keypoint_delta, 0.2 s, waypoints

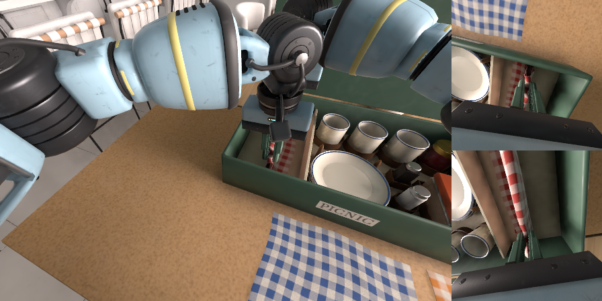R 167 302 424, 8 100 -3, -92 8 39, 10. L 95 302 261, 8 100 -4, -92 9 38, 10. Base. Head 0 48. Camera 391, 0 74 67, 100 0 0

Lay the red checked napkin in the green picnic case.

R494511502492501504501499500 L494511502501499500492501504
